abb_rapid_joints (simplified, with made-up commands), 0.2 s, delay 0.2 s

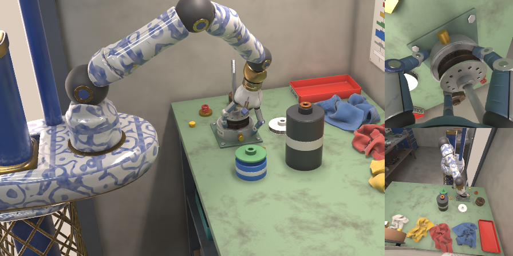R joints 12 54 34 93 -16 46 -102, 517 163 52, -16 24 -96, -56 78 29, 93, tips 0 -50 146, 50 26 147, -50 26 147. Torso joints 587. Base. Camera 115 -1351 926, 14 86 -49, 98 -19 -7
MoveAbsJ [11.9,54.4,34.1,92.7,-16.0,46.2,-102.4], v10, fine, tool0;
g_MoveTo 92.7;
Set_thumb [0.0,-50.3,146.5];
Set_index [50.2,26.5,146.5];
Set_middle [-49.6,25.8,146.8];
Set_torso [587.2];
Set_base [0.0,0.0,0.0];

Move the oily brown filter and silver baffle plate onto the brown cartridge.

MoveAbsJ [12.6,51.7,35.2,93.1,-15.1,48.4,-102.3], v60, fine, tool0;
g_MoveTo 77.0;
Set_thumb [0.0,-49.5,146.5];
Set_index [39.4,23.0,146.5];
Set_middle [-38.4,22.0,146.7];
Set_base [0.0,0.1,0.0];
